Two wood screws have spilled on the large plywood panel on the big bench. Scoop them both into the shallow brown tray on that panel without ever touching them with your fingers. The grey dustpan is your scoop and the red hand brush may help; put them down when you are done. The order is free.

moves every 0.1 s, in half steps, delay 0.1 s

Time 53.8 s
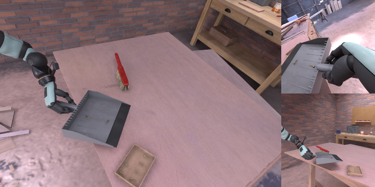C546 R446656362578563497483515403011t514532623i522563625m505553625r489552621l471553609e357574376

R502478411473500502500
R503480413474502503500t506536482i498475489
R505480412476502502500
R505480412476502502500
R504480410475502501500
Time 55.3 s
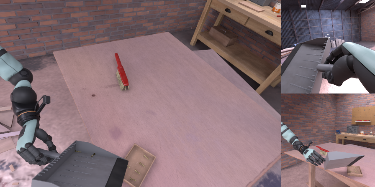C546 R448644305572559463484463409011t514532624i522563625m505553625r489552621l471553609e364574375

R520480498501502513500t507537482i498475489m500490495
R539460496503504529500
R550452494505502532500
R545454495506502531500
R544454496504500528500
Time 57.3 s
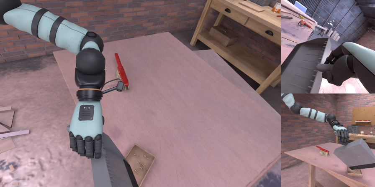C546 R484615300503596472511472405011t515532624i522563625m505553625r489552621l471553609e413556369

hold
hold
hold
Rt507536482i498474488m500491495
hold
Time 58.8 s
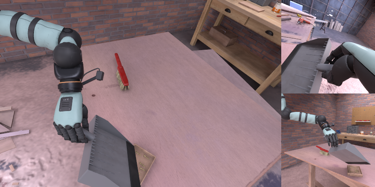C546 R473622316526596485497486401011t516532624i522563625m505553625r489552621l471553609e393567374

R461550585511508475500
R463548584513508474500
R463550584513508474500
R465552583512508477500
R467550583512508477500
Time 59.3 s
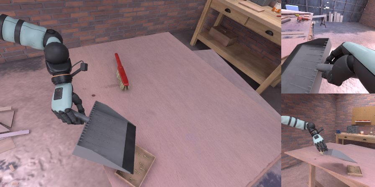C546 R463636340546588493487499401011t516532624i522563625m505553625r489552621l471553609e373573379

R468552585513508474500
R468552585513508474500t505536483i498473488
R470552584512508477500
R471552586512508477500
R471552586513508474500
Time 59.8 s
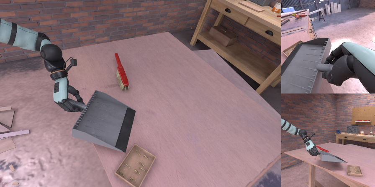C546 R456649362562578497481512402011t515532624i522563625m505553625r489552621l471553609e364574380

R475552584512506477500
R481554571512506484500
R489554553509506492500
R496546525507504500500
R502534508505500504500
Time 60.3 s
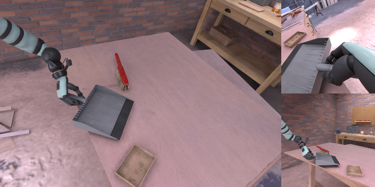C546 R450665383574567500478525406011t515532624i522563625m505553625r489552621l471553609e370572389

R502520499502500503500
hold
hold
hold
R499498498500500500500t503520493i499486495m500496498
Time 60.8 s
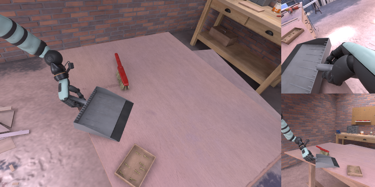C546 R451669384573569501477526406011t515532624i522563625m505553625r489552621l471553609e374571392

Rt501500500i500499500m500499500
R501498497t500499500i500501500m500501500r500501500l500501500
R502498499
R500498500t500500499i500501499m500501499r500502500l500502500
Rm500501499r500502500l500502500
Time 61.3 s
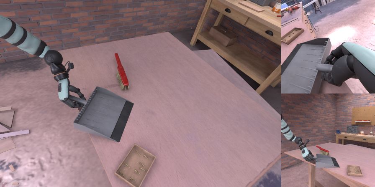C546 R451669383572569502477526406015t515530624i522565626m505555626r489553621l470554609e373572391

Rt500496499i500504500m500505499r500506500l499505500
Rt500493500i501509500m500511499r499509500l497512500
Rt500491501i501510501m500513499r499513500l498511501
R500496500t500491501i501510500m500517498r499515500l497514501
R500472496t500491501i501510500m500520498l497512500
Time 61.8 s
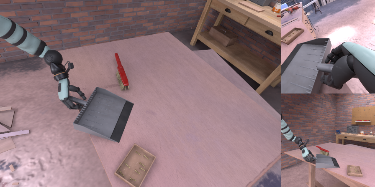C546 R451669383573569501477526406035t515522624i523575626m505569625r488565621l468567609e373572391

R497448490499500503500t500491500i501510500m500514500r499513500l497512500
R495436487t500490500i501510500m500508502r499514500l498511500
R499428491t500489500i501510500m500505502r499514500l498509500
R500422493t500489500i501511500m500507501r499513500l498511498
R501424497t500489500i501511500m500509500r499511500l498510497
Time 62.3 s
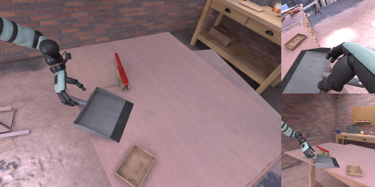C546 R450653381572570501477526406068t515506624i525591626m505588625r486587622l464586610e364574383

R500454500m500508500r499508500l498508497
R500484500i500502500l499503499
Ri500498500
Ri500497500l500501500
Ri500498500
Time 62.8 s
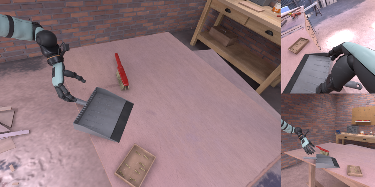C546 R450644381572570501477526406086t515497624i525598626m505597625r485597622l462595607e361574380

Ri500499500
hold
hold
hold
hold
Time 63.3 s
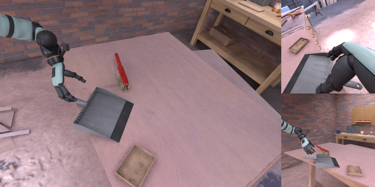C546 R450644381572570501477526406085t515497624i525597626m505597625r485597622l462595607e361574380

hold
hold
hold
hold
hold
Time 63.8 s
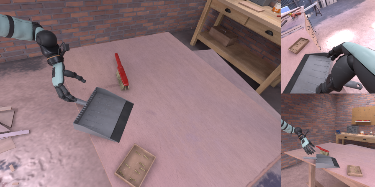C546 R450644381572570501477526406085t515497624i525597626m505597625r485597622l462595607e361574380

done
